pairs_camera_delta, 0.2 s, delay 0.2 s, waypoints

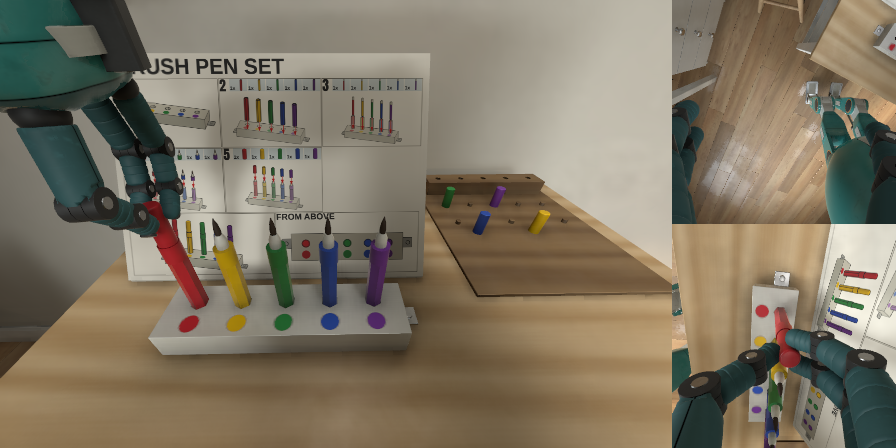R -157 -10 205, -1 76 65, -18 -64 75, 3, tips 0 -10 145, 12 9 146, -12 10 146. L -410 -86 -121, 0 80 60, 91 -25 33, 126, tips 0 75 145, 12 -74 147, -12 -74 147. Base. Head -24 37. Camera 277, 0 -80 -60

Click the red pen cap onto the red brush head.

R: position x=+0 y=+4 z=+3 grip=-3 thumb thumb_x=+0 thumb_y=+4 thumb_z=-2 index index_x=+0 index_y=-4 index_z=-1 middle middle_x=+0 middle_y=-4 middle_z=-2 | L: position x=+1 y=+0 z=+1 rotation rx=-0.2 ry=+0.1 rz=+0.4 | base forward=+0 left=+0 turn_left=+0.0 | head pan=+0.3 tilt=-0.1
